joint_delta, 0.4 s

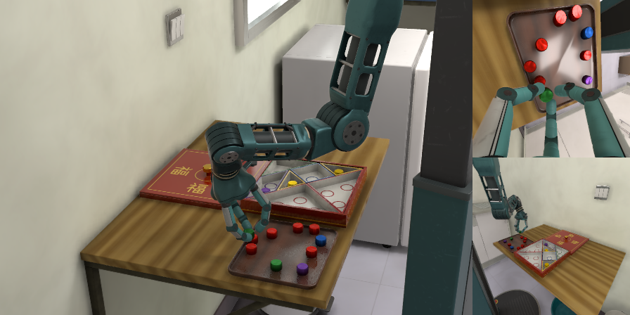R joints -62 7 94 -33 -112 -109, 237 228 72, -28 -18 -94, -88 44 18, 22, tips 0 -22 152, 13 8 149, -18 10 152. Torso joints 804. Base. Camera -495 1176 820, 57 -70 -43, -79 -61 -4

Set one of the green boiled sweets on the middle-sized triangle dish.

R718438571484528396485t500506498i500501500m507496496 B500500500
